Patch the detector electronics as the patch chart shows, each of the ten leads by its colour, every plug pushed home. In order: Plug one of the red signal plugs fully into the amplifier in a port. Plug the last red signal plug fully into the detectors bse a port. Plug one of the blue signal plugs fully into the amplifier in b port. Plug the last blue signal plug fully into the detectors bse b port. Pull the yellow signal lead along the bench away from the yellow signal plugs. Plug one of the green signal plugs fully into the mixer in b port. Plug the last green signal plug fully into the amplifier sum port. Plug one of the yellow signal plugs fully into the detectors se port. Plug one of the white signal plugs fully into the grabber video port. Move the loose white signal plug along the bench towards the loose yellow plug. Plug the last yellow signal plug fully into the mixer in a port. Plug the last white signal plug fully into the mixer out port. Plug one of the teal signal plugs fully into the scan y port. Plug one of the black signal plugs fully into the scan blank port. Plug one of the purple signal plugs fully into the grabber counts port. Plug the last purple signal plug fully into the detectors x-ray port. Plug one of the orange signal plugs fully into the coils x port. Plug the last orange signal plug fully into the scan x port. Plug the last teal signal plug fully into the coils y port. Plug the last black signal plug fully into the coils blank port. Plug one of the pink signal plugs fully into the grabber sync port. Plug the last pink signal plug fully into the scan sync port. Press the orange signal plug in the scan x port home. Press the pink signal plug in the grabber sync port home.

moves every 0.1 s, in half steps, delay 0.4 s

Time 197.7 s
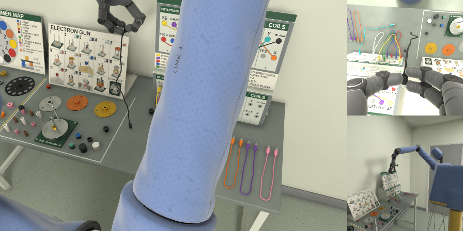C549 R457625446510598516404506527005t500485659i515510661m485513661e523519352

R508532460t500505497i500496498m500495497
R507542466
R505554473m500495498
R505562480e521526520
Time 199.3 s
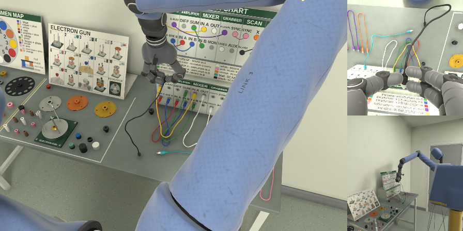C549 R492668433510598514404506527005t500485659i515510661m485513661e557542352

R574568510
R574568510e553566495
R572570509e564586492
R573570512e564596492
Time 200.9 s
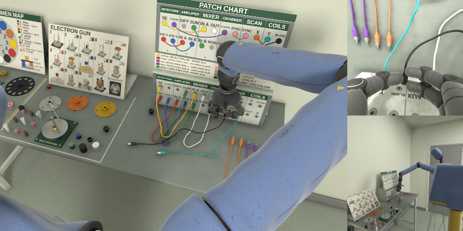C549 R552729446510598514404506527004t500485660i515509661m485513661e591596348

hold
R497496498i500496498
hold
hold
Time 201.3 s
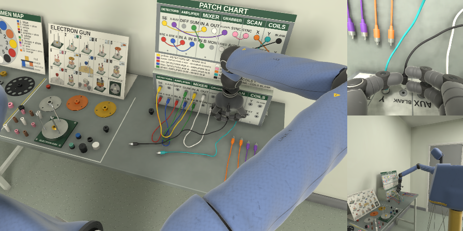C549 R555733448511598514404507527004t500485660i515509661m485513661e591599349

hold
hold
R498498503506502499500
R500498507511504497500
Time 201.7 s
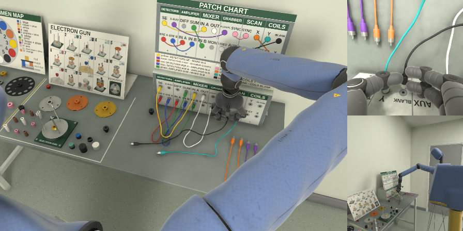C549 R554733448511598515404507527004t500485660i515509661m485513661e591599349

R500496507
R500496504
R499496506
R499498509
R502496513
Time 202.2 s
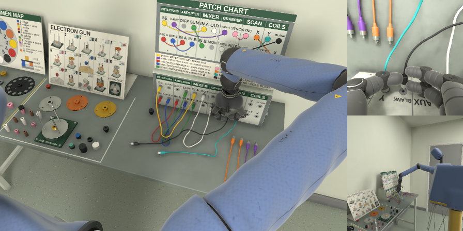C549 R555733449512598518404506529004t500485660i515509661m485513661e592600348

R503494514t500506497
R503494514i500495497m500494498
R502494513t500507496
R501496510
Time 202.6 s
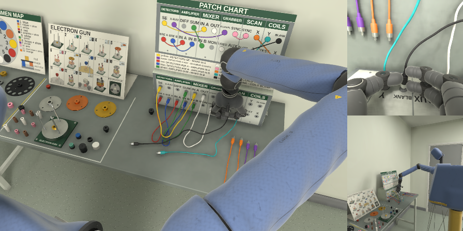C549 R555733450512597519405506529005t500484660i515509661m485513661e591600349

R503496511
hold
hold
hold
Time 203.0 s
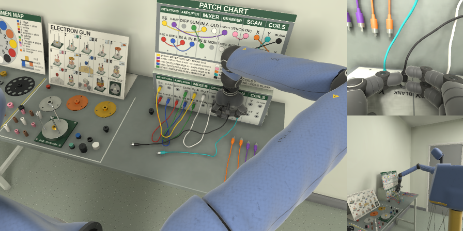C549 R556733452512597519405506529005t500484660i515510661m485512661e591600350

hold
R500496504t500506497i500495497
R499496502t500503499i500498499m500498499
R496496495498502503500t500499500i500501500m500501500
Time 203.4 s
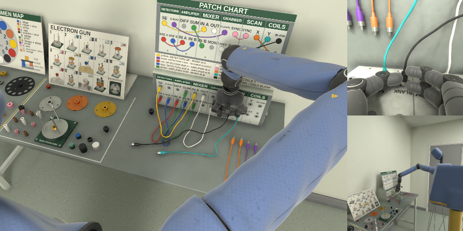C549 R556733453512597519404506529005t500484660i515510661m485512661e590600350

R496496488497500505500t500498500i500502500m500502500
R492498479494500506500t500497500i500504500m500504500
R489500472495500504500t500495500i500508500m500506500
R485502479t500498499i500507499m500504500
R484500492i500504499e496504507
R489498507t500501499e488498516
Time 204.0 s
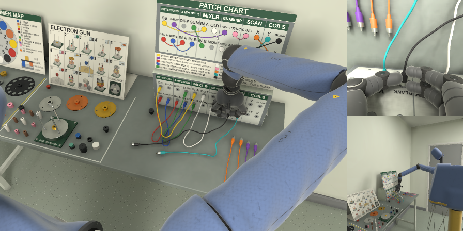C549 R556733452510598518404504529007t500483660i515511661m485513661e592600348

R497498512e489500514
R503498511e495508508
R503496511
R503494511t500501500
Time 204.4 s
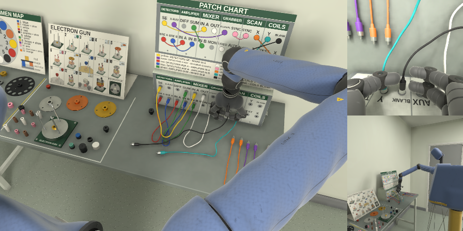C549 R553733448508598516404503529015t500480659i515518661m485517661e592601348

R500494512
R500494512t500501500
hold
Rt500501500
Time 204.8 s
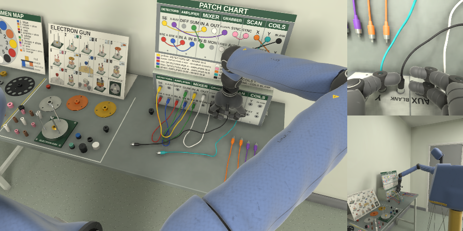C549 R554734450508598516404503529015t500480659i515518660m485518661e591600349

Rm500500499
R499494509500498500500
R499492494
R500488481
R499470476
R499446478
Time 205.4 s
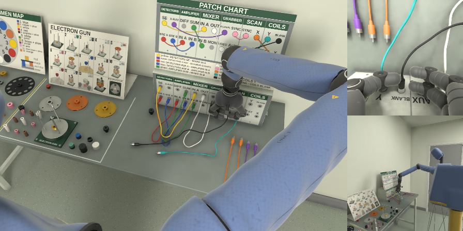C549 R554734450508598516404504529015t500481658i515518660m485518660e591601350

R496424481e510464476
R496414476e512458470
R506410464499500502500t500499500e521460454
R524418449499500502500e530464436
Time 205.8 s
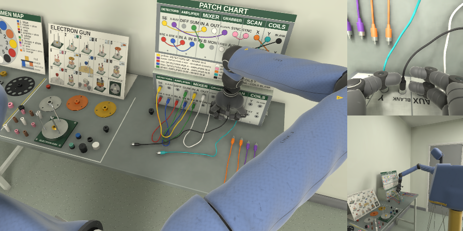C549 R554730448508598516404503529014t500482659i515518660m485517660e593598346

R549444436e542480420
R569476427499500502500e548500412
R579500426e550516409
R579516429499500502500e546524411
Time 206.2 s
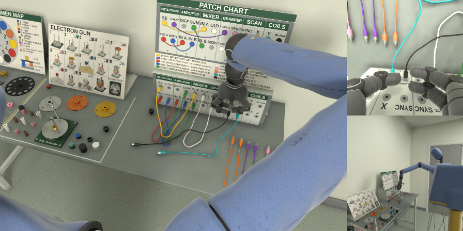C549 R554715443508598516404503528014t500481659i515518660m485517660e596591339

R571540438499500502500e538532427
R559560454499500502500e531544446
R544570471e526566466
R526560485500500500500e518566483
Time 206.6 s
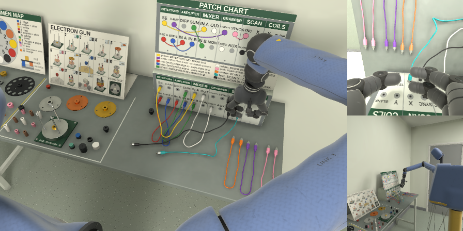C549 R568708429507598517404502528015t500481659i515518660m485517660e605589321

R511536493e509540494
Re503512495
hold
hold
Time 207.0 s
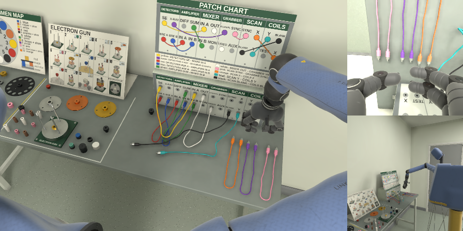C549 R582722419505599516404500528015t500481659i515518660m485517660e613601309

hold
hold
R499518494
R498540487
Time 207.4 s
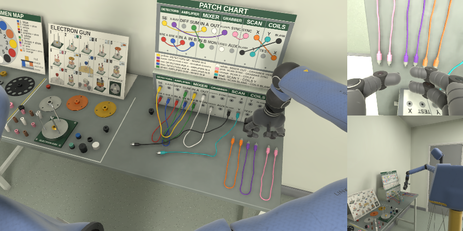C549 R583725418505598517404500528015t500481659i515518660m485517660e613602308

R501564484
R500572488e503538507
R499564494e500530512
R497548498e500522507
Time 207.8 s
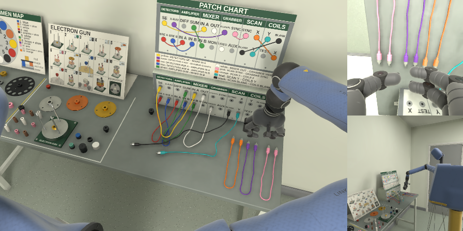C549 R583726418505598517404500528015t500481659i515518660m485517660e613602308

R497536498e501518503
R497526498502500501500
R499514497
R501504498
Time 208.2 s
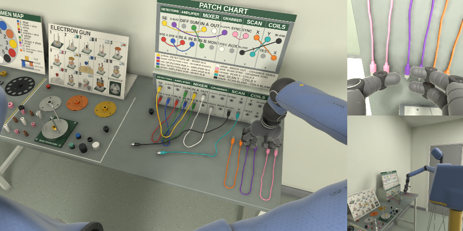C549 R583742416505599516404500528015t500481659i515518660m485517660e613610310

hold
Rt500500501
hold
hold
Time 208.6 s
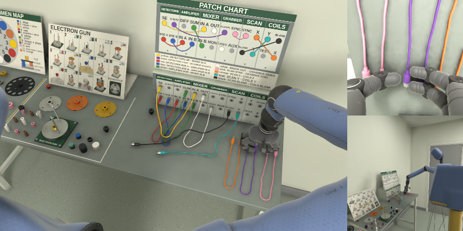C549 R584746416505598517404500528014t500481658i515518660m485518660e613611311

Rt500503501i500496499m500497500
Rt500504501i500495500m500495500
Rt500504501i500495500
Rt500504501i500495500m500495500
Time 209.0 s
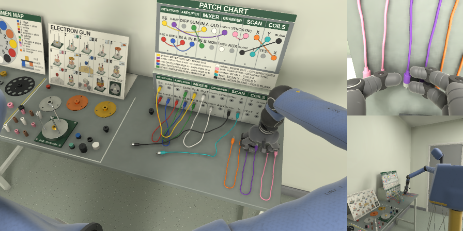C549 R584746416505598517404501528014t500482658i515518660m485518660e613611311

Rt500498501i500495500m500500501
Rt500499500i500499499m500499499
Rt500501499i500498498m500498498
Rt500502499m500497498
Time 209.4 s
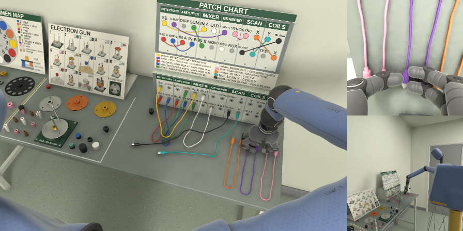C549 R584746416506598517404501528006t500486658i515514660m485514660e613611311

Rt500503499i500497498
Rm500496498
Rt500504499i500496498
hold
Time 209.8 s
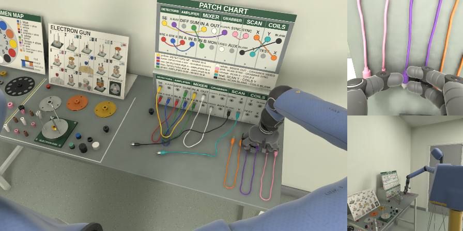C549 R584746416505598517404500528005t500486658i515512660m485514660e613611311

hold
R497496493
R496486491
R495472485
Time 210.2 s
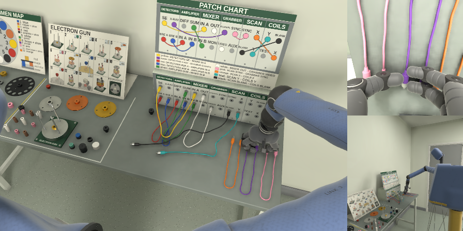C549 R584746416505598517404500528005t500486658i515512660m485514660e613611311

R493454481
R488434474m500498500
R488418467e509470459
R487408461t500501502i500499502m500499502e509464456
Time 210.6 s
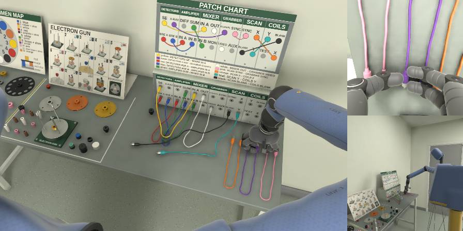C549 R584745415505598517404500528004t500486658i515512660m485512659e614611308

R487400461t500502502i500498502m500497502e509466451
R487396468t500499501i500501501m500501501e507466455
R488392478499500502500t500502499i500498499m500498499e502468466
R487398494t500504498i500496498m500497498e499468483
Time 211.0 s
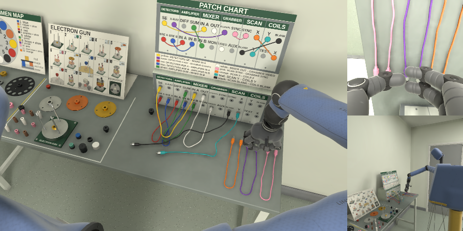C549 R582731409505598518404499528000t500490657i515508658m485510659e616604299

R492440502t500505498m500496498
R496478502
Rt500499500i500499500m500500501
R497498501500500500500i500500501
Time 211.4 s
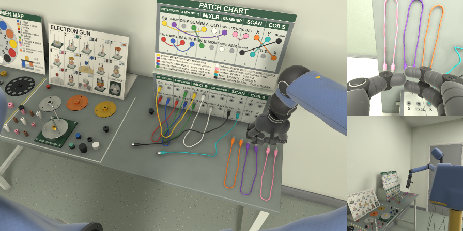C549 R580710403504598518404498528000t500491658i515507660m485509660e617597291

R502510513501498498500t500497501i500502501m500502501
R507526530501494498500t500493501i500507500m500506500
R513550551498492499500t500490501i500511500m500510500
R516570562498490499500
